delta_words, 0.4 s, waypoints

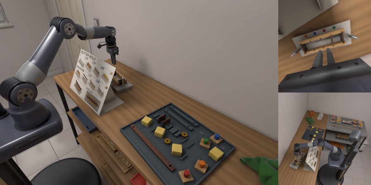R -192 494 1114, 3 100 2, -52 0 85, 16. Base. Camera 649, 0 57 82, 100 0 0

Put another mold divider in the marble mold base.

R right 76 up 39 near 112 ccw 1 tipleft 1 B500500500
